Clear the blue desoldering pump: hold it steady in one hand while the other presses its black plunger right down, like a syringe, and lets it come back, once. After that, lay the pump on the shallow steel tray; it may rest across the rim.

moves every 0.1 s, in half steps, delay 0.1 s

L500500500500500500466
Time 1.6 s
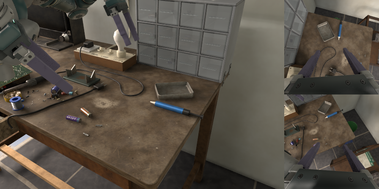C532 R461551348540584537552513415080e407529288 L494560430538590477473487405080e437538474

L506504499498502500500
L516512498496506497500
L533522495491510495500
L552534491485516490500
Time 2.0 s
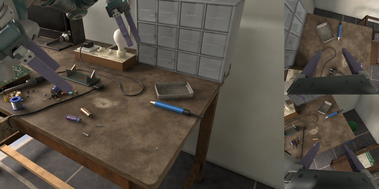C532 R461551348540584537552513415080e407529288 L497563429538588472469484406063e436539473

L563544487484520487500
L565546483486520488500
L555546470494516489500
L543546452503512490500
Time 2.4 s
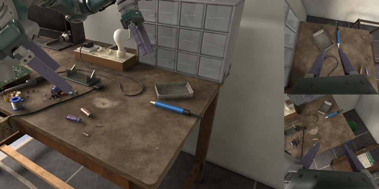C532 R461551348540584537552513415080e407529288 L510572425540582459456478413046e439542472

L532546436513506492500
L523544425517502492500
L517538424517500492500
L514532435515500494500e565472481
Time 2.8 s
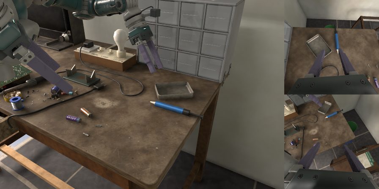C532 R461551348540584537552513415080e407529288 L515581411542584467452490413046e450537470

L512530447515500494500e559488472
L510522459511500496500e541506470
L507516469508500497500
L503510480
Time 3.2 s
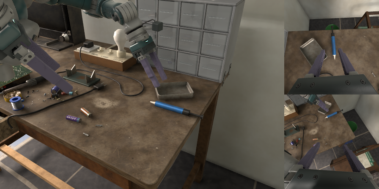C532 R461551348540584537552513415080e407528288 L517587402545586475452500412046e459538464

L501504490
hold
hold
L505510497
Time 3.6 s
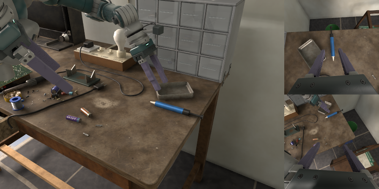C532 R461551348540584537552513415080e407529288 L517587401545586475452500412046e460539463

L511522492
L520540485500502500500
L527554480
L530558478
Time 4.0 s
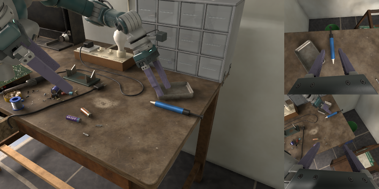C532 R461551348540584537552513415080e407529288 L521594399545586475451500413046e461545458

L527556480
L522546485500500498500
L518538490
L513526494
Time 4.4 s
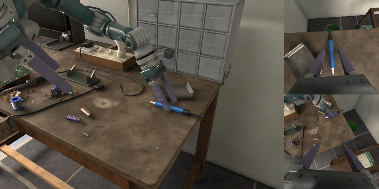C532 R461551348540584537552513415080e407529288 L526604395545586475451500413046e461551451

L509514495
L505506497
hold
L502502500
hold
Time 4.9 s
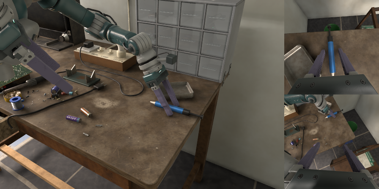C532 R461551348540584537552513415080e407529288 L527606395545586475451500413046e462552450

L502502500500500500500
hold
hold
L502502500500500500460
L502502500500500500460
L502502500500500500460
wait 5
L500502500500500500460
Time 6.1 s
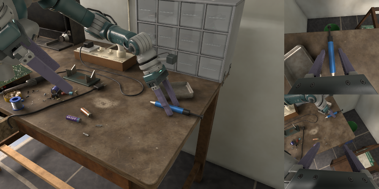C532 R461551348540584537552513415080e407529288 L527606395545586475451500413037e462551450

L500502500500500500467
hold
hold
hold
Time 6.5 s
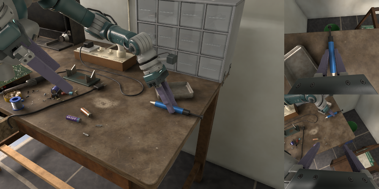C532 R461551348540584537552513415080e407529288 L527606395545586475451500413018e462551450

hold
R503502505502498498460 L496490501500504498500
R507506509507496497460 L492474503498512498500
R512512516511494496460 L485452506497522495500
R517516523515492492460 L478440509495528495500
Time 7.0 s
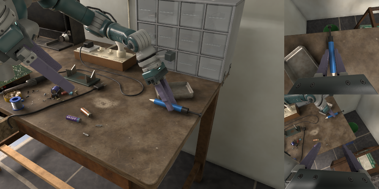C532 R462552350541581541554515417065e406531288 L526601395544585470444500417018e462548454

R520518527520490491460 L472446510495534495500
R522518528522490491460 L470460510495538495500
R522518528522490491460 L470474510495538495500
R522518530520490491462 L470480510495536493500
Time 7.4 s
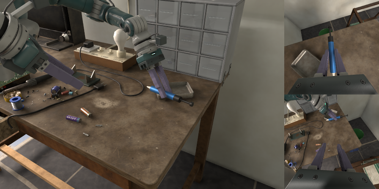C532 R466556355542572555561523424029e404538290 L520592397538582457425500434018e460536464

R522520530520490491500 L468484511493536493500
R522520528520490491500 L468484509493538495500e495442523
R520518527520490491500 L470484510495538495500e486476516
R520518527522490491500 L468484509495538493500
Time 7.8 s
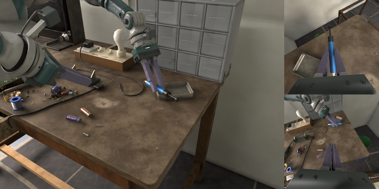C532 R471560361542560568568529433000e402545293 L513589399529578444411501455018e458525470

R520518527522490491500 L468486513495536493500
R520518527520490491500 L468486513495536493500
R521516525520490491500 L468484513495538493500
R520516527520490489500 L468484511495538495500
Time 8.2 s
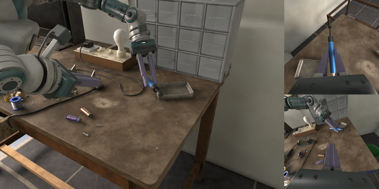C532 R475564367539547579574534443000e402551298 L507586402517575436402505480018e452531472

R520518527520490489500 L468484513495538495500
R520518527520490491500 L468482513493538493500
R520516527519490493500 L468484513493538493500
R518516529517492492500 L468486513495538493500
